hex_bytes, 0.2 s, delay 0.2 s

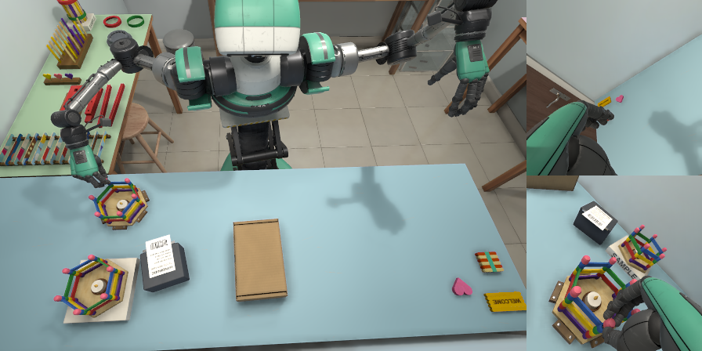R -533 806 425, 1 100 -3, 28 -4 -96, 7, tips 15 35 124, 24 57 126, 6 56 125, -10 43 55, -22 42 51. L 492 512 530, 0 100 -1, -20 1 98, 96, tips 15 12 123, 21 -106 124, 4 -106 125, -13 -107 122, -28 -104 102. Base. Camera 912, 1 88 48, 100 -1 0

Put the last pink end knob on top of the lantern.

800800800800800800FFF800800800800800800800800800800800800800800800800800800800800800000800800800800800800800800800800800800800800800800800800
